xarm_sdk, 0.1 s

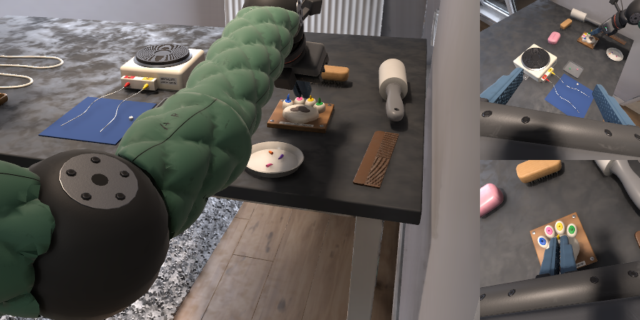R 1005 179 60, 47 40 -79, 64 -77 0, 4. L 605 438 270, 81 -16 -56, -25 -97 -8, 110. Camera 569 -604 444, 32 80 -51, 92 -39 -4
right.set_servo_cartesian([1005.1, 178.8, 59.6, 180.0, -37.9, 40.1])
right.set_gripper_position(30)
left.set_servo_cartesian([604.8, 438.1, 270.2, -172.0, -55.6, -20.9])
left.set_gripper_position(850)

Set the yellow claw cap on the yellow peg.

right.set_servo_cartesian([1009.4, 182.1, 58.7, 179.7, -37.3, 40.2])
right.set_gripper_position(12)
left.set_servo_cartesian([604.7, 438.1, 270.2, -172.1, -55.6, -20.8])
